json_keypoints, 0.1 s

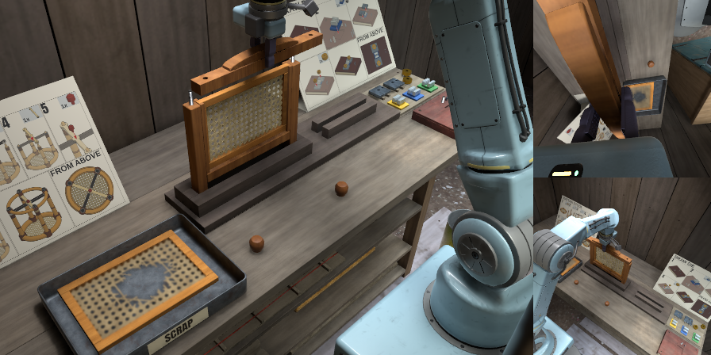R 571 7 340, 0 1 -100, -100 -1 0, 27. Base. Camera -98 618 779, 58 -52 -63, -67 -74 0
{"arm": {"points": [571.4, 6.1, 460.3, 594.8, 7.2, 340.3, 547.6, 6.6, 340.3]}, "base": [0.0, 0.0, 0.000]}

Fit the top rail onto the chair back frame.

{"arm": {"points": [609.9, 7.3, 456.3, 620.2, 8.3, 336.3, 599.9, 8.0, 336.3]}, "base": [-0.1, -0.1, 0.000]}
